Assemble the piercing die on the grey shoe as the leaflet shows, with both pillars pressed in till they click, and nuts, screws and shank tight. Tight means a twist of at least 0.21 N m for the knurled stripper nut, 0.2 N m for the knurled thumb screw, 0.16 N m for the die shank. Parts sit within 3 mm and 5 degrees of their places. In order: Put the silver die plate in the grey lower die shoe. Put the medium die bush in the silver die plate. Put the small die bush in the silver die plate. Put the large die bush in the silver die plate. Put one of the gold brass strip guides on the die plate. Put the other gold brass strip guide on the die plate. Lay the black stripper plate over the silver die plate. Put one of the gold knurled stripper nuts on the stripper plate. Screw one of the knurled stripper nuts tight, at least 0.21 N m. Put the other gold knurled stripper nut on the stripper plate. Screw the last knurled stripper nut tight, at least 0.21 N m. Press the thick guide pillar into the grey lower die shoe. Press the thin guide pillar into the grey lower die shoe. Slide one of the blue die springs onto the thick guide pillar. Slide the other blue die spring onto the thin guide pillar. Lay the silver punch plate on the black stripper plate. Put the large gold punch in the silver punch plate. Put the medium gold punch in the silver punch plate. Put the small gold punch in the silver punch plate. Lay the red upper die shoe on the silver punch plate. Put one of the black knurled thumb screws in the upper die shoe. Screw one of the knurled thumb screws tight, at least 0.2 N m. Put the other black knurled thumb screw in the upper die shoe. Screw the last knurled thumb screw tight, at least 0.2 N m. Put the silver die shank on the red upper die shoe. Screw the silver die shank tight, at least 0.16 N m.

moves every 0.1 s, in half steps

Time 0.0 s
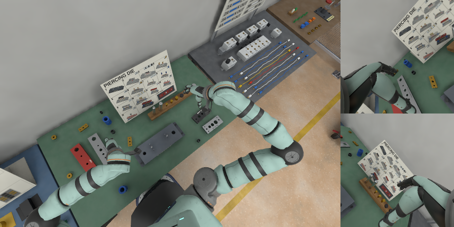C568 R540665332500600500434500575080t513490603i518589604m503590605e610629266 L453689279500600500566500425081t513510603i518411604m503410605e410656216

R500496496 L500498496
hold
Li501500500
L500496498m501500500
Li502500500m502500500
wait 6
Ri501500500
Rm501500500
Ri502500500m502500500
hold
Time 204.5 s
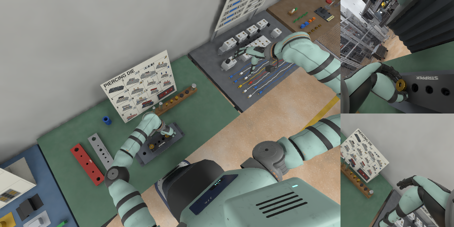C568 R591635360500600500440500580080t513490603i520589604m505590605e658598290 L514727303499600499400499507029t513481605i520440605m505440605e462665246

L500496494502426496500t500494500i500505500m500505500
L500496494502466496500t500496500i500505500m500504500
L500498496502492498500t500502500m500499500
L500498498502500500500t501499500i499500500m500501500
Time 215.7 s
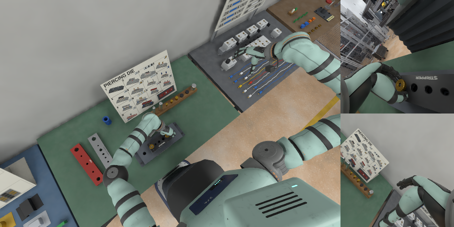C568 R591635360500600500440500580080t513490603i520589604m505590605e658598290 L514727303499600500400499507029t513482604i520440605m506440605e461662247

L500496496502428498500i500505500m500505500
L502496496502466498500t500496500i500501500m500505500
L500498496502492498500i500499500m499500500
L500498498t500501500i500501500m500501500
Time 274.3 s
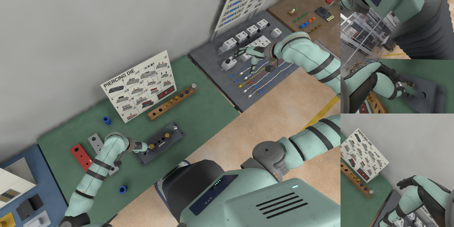C568 R591635360500600500440500580080t513490603i520589604m505590605e658598290 L481706279500600500401500489009t513472604i520450606m505450605e435655211

L502502498500500498500
L502504498
L502504498500500498500
L504504498500500496500t501486495i498511496
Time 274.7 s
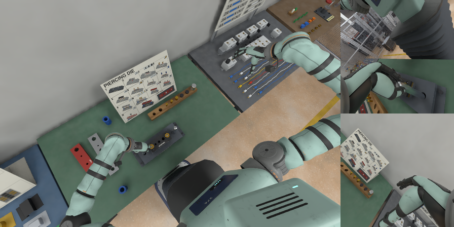C568 R591635360500600500440500580080t513490603i520589604m505590605e658598290 L481708279501600500401501489009t513472604i520450606m505450605e435656211

L504504498
L502506496
L500510496
L498512498
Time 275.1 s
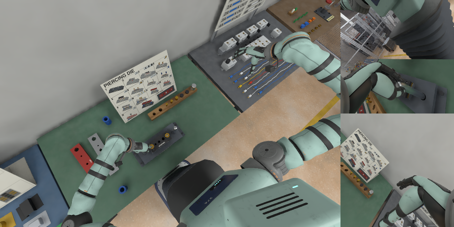C568 R591635360500600500440500580080t513490603i520589604m505590605e658598290 L482710279502600500401502489009t512472604i520450606m505450605e436658211

L496514498
L496516498
L496514496
L498510496
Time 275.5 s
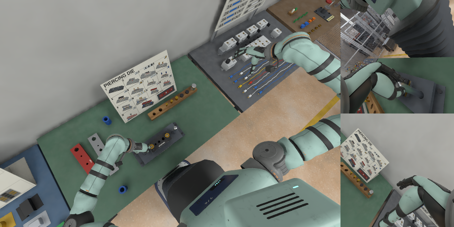C568 R591635360500600500440500580080t513490603i520589604m505590605e658598290 L481714279502600500401502489009t512472604i520451606m505450605e436660211

hold
hold
L498506498t503483494i498511496
L498510498t504481493i498512495m500508497
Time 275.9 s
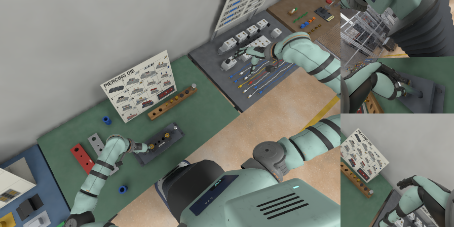C568 R591635360500600500440500580080t513490603i520589604m505590605e658598290 L481715279502600500401503489009t512472604i520451606m505450604e436660211

L498514498t504480493
L498516496
L498518496
L500516496
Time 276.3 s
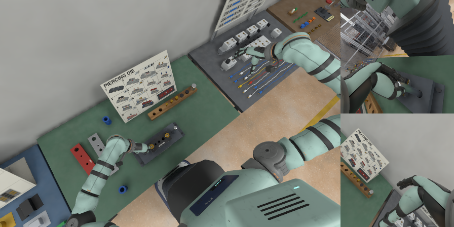C568 R591635360500600500440500580080t513490603i520589604m505590605e658598291 L481716279502600500401502489008t512472604i521451605m505451605e437661211

L500514496
L498512496
L498502496
L498494496
L500494498
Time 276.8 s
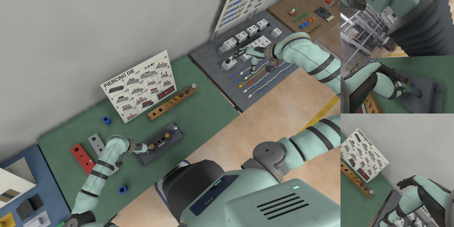C568 R591635360500600500440500580080t513490603i520589604m505590605e658598291 L481716279502600500401502489008t512472604i521451605m504450605e437661211

Lt502481492i497511496m500509495
hold
hold
Lt502485495i498509497m500507497
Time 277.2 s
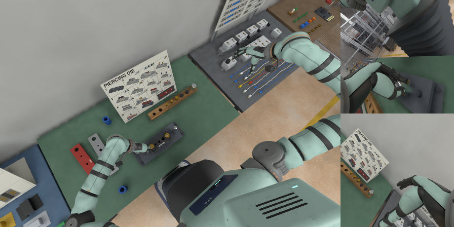C568 R591635360500600500440500580080t513490603i520589604m505590605e658598290 L481716279502600500401502489008t512471604i521451606m504450605e437661211

Lt501495499i499503499m500502499
L500494498t500501500i500499500m500499500
Lt500501500
Lt500501500i500498500m500498500
Lt500502500i500498500m500498500
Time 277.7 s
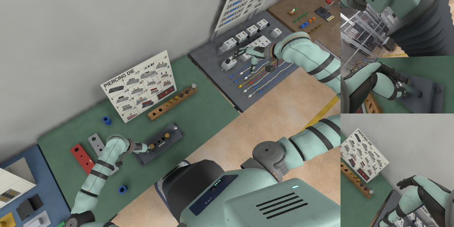C568 R591635360500600500440500580080t513490603i520589604m505590605e658598290 L481716279502600500401502489013t512474604i521448606m504448605e437661211

Lt500505500i500493500m500494500
Lt500507500i499492499m500493500
Lt501505500i499495499m501495500
hold
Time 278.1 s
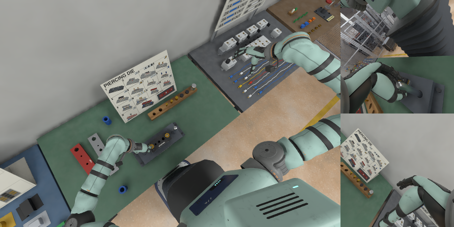C568 R591635360500600500440500580080t513490603i520589604m505590605e658598290 L481716279502600500401502489026t512480604i520441605m505442605e437661211

L500496496
L500480496
L498458496t500503500i500497500m500497500
L492436484500496500500t500508500i500492500m500491500e484456486
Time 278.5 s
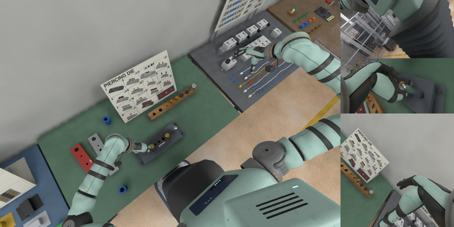C568 R591635360500600500440500580080t513490603i520589604m505590605e658598290 L481710279502600500401502489029t513481604i520440605m505440605e436658211

L484424466500492500500t500513500i500488500m500487500
L469442440500488500500
L455468416498484500500
L449496406498482500500
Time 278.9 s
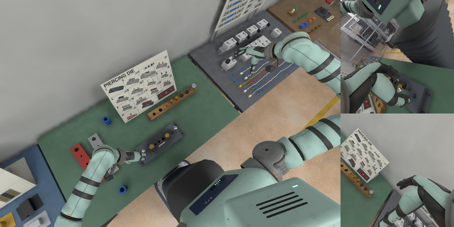C568 R591635360500600500440500580080t513490603i520589604m505590605e658598290 L473699265501600501402501479051t513493604i520429605m505429605e431648196

L449516406498482500500t500501500
L451530408498482500500
L453540412498482500500
L457548418498482500500
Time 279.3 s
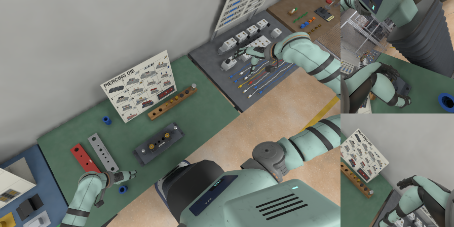C568 R591635360500600500440500580080t513490603i520589604m505590605e658598290 L462707245501600500406501465052t513493604i520429605m505429605e433644173

L459556424500484502500
L465564434500488502500
L472568446498490502500
L484558466498494502500
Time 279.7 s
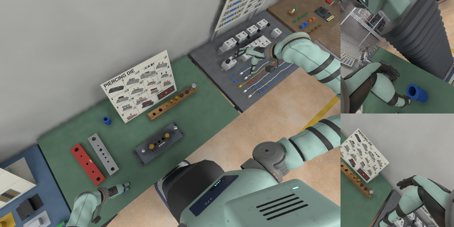C568 R591635360500600500440500580080t513490603i520589604m505590605e658598291 L455722232500600500410500457052t513493604i520429605m505429605e436644161

L492542484e500512502
L498520496500498500500e500508502
Le500502500
hold
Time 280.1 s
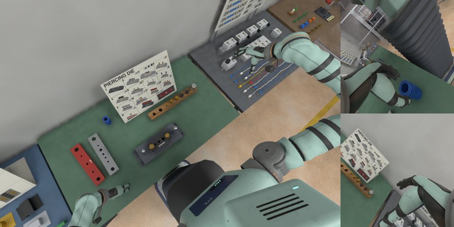C568 R591635360500600500440500580080t513490603i520589604m505590605e658598291 L455726231501600500410500456052t513493604i520429605m505429605e436646161

hold
hold
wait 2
L502498500
hold
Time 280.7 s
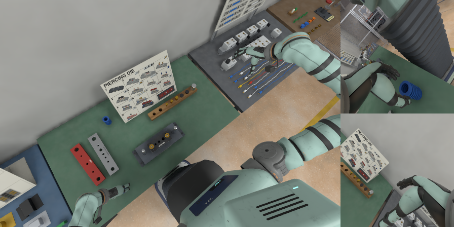C568 R591635360500600500440500580080t513490603i520589604m505590605e658598291 L455726231500600500410500456052t513493604i520429605m505429605e436646161

hold
hold
L500504500500500502500
L500514500t500497500i500503500m500503500
L500524500t500496500i500502500m500502500
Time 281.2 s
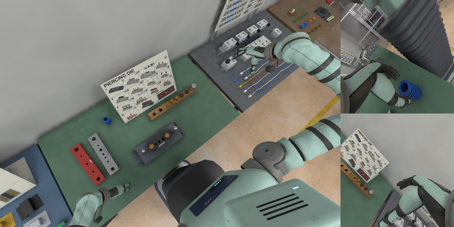C568 R591635360500600500440500580080t513490603i520589604m505590605e658598291 L455728232500600500410500456051t513493604i520429605m505429605e436647162

L500528500t500492500i500505501m500504500
L502524498t500499500i500501500m500501500
L500516498t500494500i500503500m500503500
L500506500t500501500i500499500m500501500
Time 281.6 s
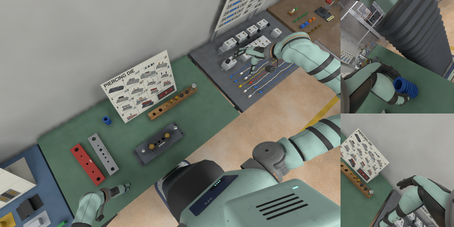C568 R591635360500600500440500580080t513490603i520589604m505590605e658598291 L455734232500600500410500456043t513488604i520433605m505432605e436651163

Li500499500
Li500499500
Lt500497500i500503500m500503500
L502498498t500495500i500505500m500505500
Li500505500m500505500
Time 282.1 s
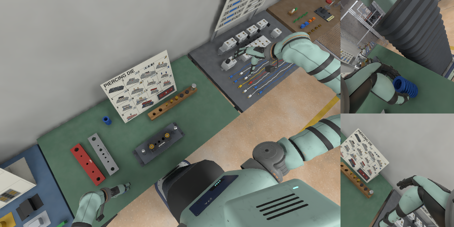C568 R591635360500600500440500580080t513490603i520589604m505590605e658598291 L455734232500600500410499456039t513486604i520435605m505435605e436651163

Lt500496500i500505500m500505500
Lt500501500i500505500m500505500
Li500505500m500505500
Lt500495499i500501499m500502499
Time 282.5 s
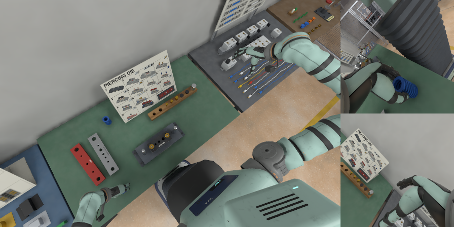C568 R591635360500600500440500580080t513490603i520589604m505590605e658598291 L455734232500600500410500456034t513486605i520440605m505440606e436651163

Lt501488498i500502499m500502498
Lt501483497i499503499m500503498
Lt501485497i499505499m500505498
Li499507499m500507498
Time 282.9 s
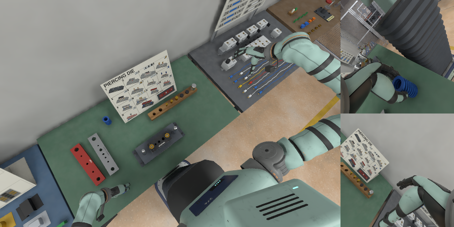C568 R591635360500600500440500580080t513490603i520589604m505590605e658598291 L455734232500600500410500456031t513483604i520438605m505439605e436652163

hold
hold
L500482498
L502464500
L508446506502498500500
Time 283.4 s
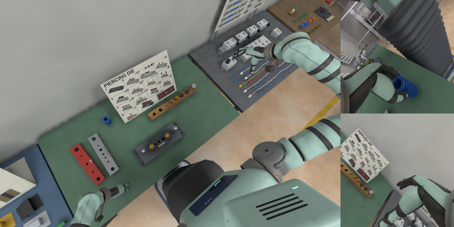C568 R591635360500600500440500580080t513490603i520589604m505590605e658598291 L455729232499600500411500455031t513483604i520439605m506439605e436649162

L516432514502496500500
L530422528500492500500
L542420542500490500500
L550428552500486500500
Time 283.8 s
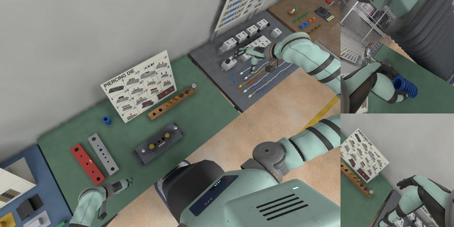C568 R591635360500600500440500580080t513490603i520589604m505590605e658598291 L462713240499600500414499449031t513483604i520439605m506439605e435642163

L555436560500484498500
L559446565500484498500
L561452565500484498500
L563456567502482500500
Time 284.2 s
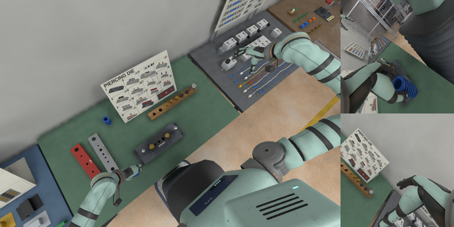C568 R591635360500600500440500580080t513490603i520589604m505590605e658598291 L475702254499600500421499439031t513483604i520439605m506439605e432643173

L565460569502482500500e487508576
L567464571502482498500e491508586
L567468571502480498500
L567472571502480500500
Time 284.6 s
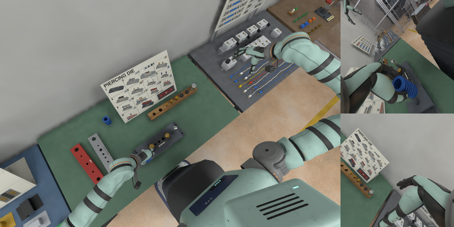C568 R591635360500600500440500580080t513490603i520589604m505590605e658598291 L489695270499600500430499428031t513483604i520439605m506439605e431645193

L567476573502480500500
L567480573502480500500
L569482573502480500500
L569486573502480500500
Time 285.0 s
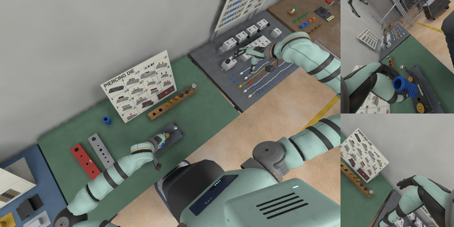C568 R591635360500600500440500580080t513490603i520589604m505590605e658598290 L504692287499600500441499419031t513483604i520439605m506439605e435646216

L567490575502480500500
L567496575502480498500
L567504571502480498500
L559512563502484500500
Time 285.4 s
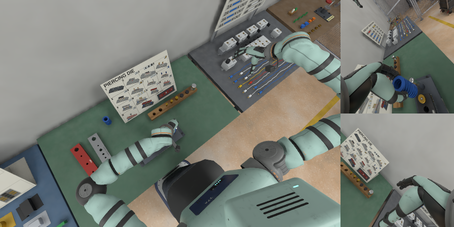C568 R591635360500600500440500580080t513490603i520589604m505590605e658598290 L519692304500600500454499411031t513483604i520439605m506439605e447647237

L548520552502486500500
L530524534502490500500
L514524514
L504514502502498500500
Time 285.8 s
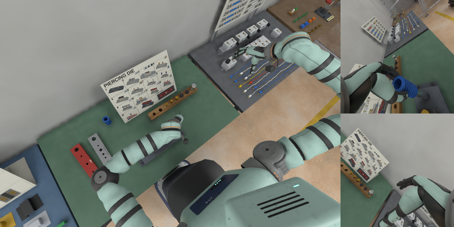C568 R591635360500600500440500580080t513490603i520589604m505590605e658598290 L525698311499600500459500409031t513483604i520439605m506439605e455651246

hold
hold
hold
hold
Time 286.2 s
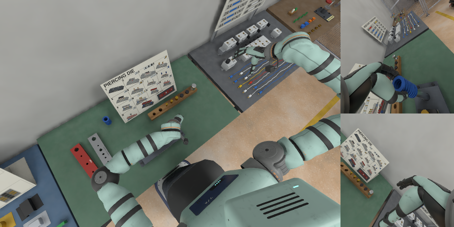C568 R591635360500600500440500580080t513490603i520589604m505590605e658598290 L525698311499600500459500409031t513483604i520439605m506439605e455651246

hold
hold
L498496496
hold
hold
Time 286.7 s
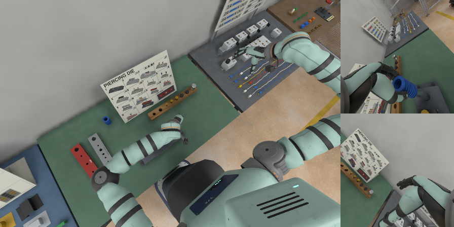C568 R591635360500600500440500580080t513490603i520589604m505590605e658598290 L525698311499600500459500409031t513483604i520439605m506439605e455652246

hold
L498502496
L498508496
L498510496500500498500
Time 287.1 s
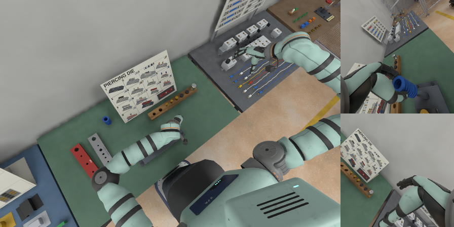C568 R591635360500600500440500580080t513490603i520589604m505590605e658598290 L525700311500600500459500409031t513483604i520439605m506439605e455652245

L500512498
L498518498
L498528498
L498538498
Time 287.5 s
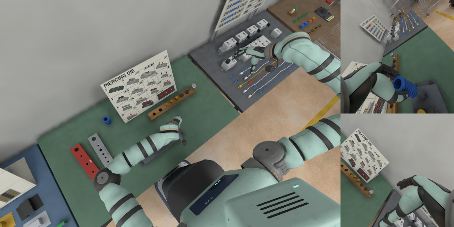C568 R591635360500600500440500580080t513490603i520589604m505590605e658598290 L525706311500600500459500409031t513483604i520439605m506439605e456656244

L498544496
L498546496
L500548498
L500548496
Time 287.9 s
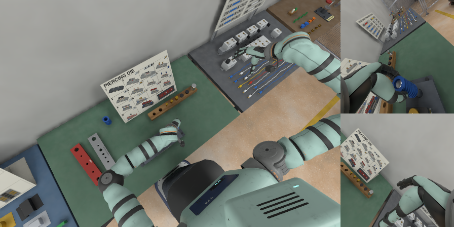C568 R591635360500600500440500580080t513490603i520589604m505590605e658598290 L525717311500600500459500409031t513483604i520439605m506439605e457663243

L500546496
L500540498
L500534498
L500524496
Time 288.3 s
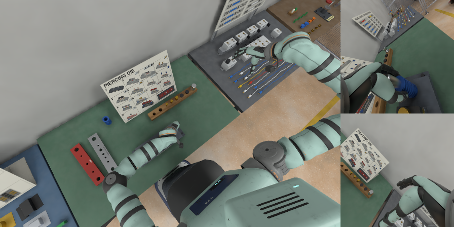C568 R591635360500600500440500580080t513490603i520589604m505590605e658598290 L525726311500600500459500409031t513483604i520439605m506439605e459670241

L500512496
hold
L498500498
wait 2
Lt501490498i499505499m500504499
L498498498t500497500i500502500m500502500
Lt500501500i500499500m500499500
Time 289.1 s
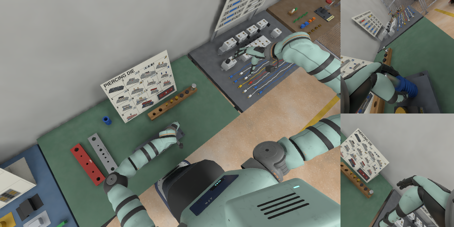C568 R591635360500600500440500580080t513490603i520589604m505590605e658598290 L525727311500600500459500409032t513484604i520438605m506439605e460671241

Lt500501500i500499500m500499500
Lt500502500i500498500m500498500
Lt500502500i500497500m500497500
L500496496t500505500i500494500m500494500
Li500495500
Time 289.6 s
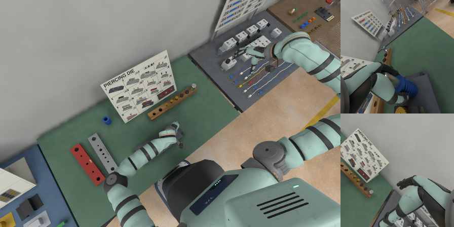C568 R591635360500600500440500580080t513490603i520589604m505590605e658598290 L524727311500600500459500409039t513486604i520435605m506435605e460671241

Lm500496500
L500494498
L500478498
L500458498
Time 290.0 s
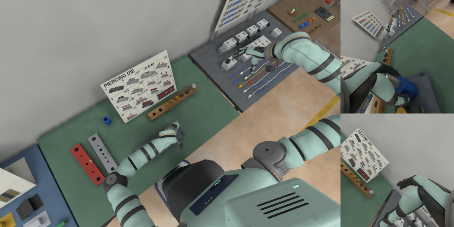C568 R591635360500600500440500580080t513490603i520589604m505590605e658598290 L525725311500600500459500409045t513490604i520432605m506432605e459670241

L500434496
L496414498t500502500i500498500m500498500
L474414502500492500500t500503500i500497500m500497500
L450426506500484500500t500503500
